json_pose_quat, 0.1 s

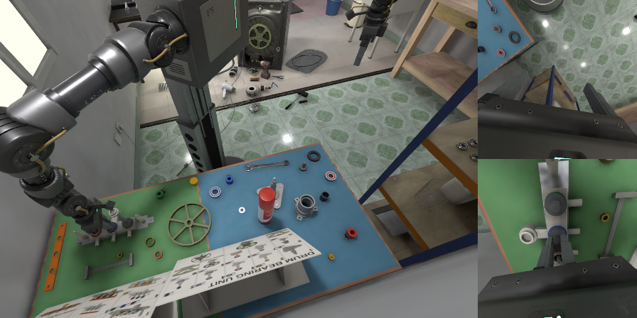R -34 -679 67, 0 0 -100, 82 -57 0, 14. L 564 288 384, 0 0 -100, 0 100 0, 110. Base. Camera 589 -645 852, -34 48 -81, 86 50 -6
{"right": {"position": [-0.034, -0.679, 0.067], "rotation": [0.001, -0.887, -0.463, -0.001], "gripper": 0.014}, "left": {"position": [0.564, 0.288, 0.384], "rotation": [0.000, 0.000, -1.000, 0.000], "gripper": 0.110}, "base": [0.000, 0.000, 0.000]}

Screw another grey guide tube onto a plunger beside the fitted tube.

{"right": {"position": [-0.034, -0.679, 0.066], "rotation": [0.001, -0.959, -0.285, -0.001], "gripper": 0.000}}
